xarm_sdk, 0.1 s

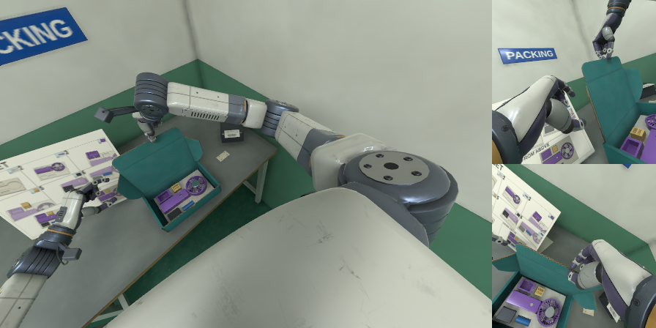R 602 -19 1094, -3 17 -98, 100 10 -1, 0, tips 16 40 122, 16 56 123, 6 43 73, -10 40 65, -21 39 58. L 573 181 997, 42 -69 -59, -60 28 -75, 36, tips 15 -12 124, 15 -82 126, 7 -44 74, -10 -40 66, -21 -39 59. Base. Camera 107 -42 1518, 45 -33 -83, -60 -80 0
right.set_servo_cartesian([602.1, -19.0, 1094.1, -179.4, -10.0, 95.6])
right.set_gripper_position(0)
right.move_thumb(15.8, 39.7, 122.1)
right.move_index(16.3, 56.4, 123.3)
right.move_middle(6.2, 43.2, 72.8)
right.move_ring(-9.9, 39.9, 64.7)
right.move_little(-21.5, 39.2, 58.5)
left.set_servo_cartesian([573.1, 180.7, 996.6, -127.9, -17.2, -135.7])
left.set_gripper_position(317)
left.move_thumb(15.2, -11.9, 124.5)
left.move_index(15.1, -81.7, 125.6)
left.move_middle(6.6, -43.7, 73.9)
left.move_ring(-9.6, -40.3, 66.4)
left.move_little(-20.9, -38.7, 59.3)
base.move(0.0, 0.0, 0.0)

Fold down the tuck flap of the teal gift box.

right.set_servo_cartesian([602.8, -19.7, 1085.1, -179.1, -9.7, 95.5])
right.set_gripper_position(8)
right.move_thumb(14.8, 30.7, 124.1)
right.move_index(15.3, 62.4, 125.3)
right.move_middle(6.2, 43.2, 74.8)
right.move_ring(-9.9, 39.9, 65.7)
right.move_little(-21.5, 39.2, 59.5)
left.set_servo_cartesian([573.0, 180.7, 996.7, -127.9, -17.2, -135.7])
left.set_gripper_position(318)
left.move_thumb(14.7, -11.9, 123.7)
left.move_index(14.9, -82.6, 125.6)
left.move_middle(6.6, -43.7, 74.7)
left.move_ring(-9.6, -40.3, 66.6)
left.move_little(-21.4, -38.6, 59.8)
base.move(0.0, 0.1, 0.0)
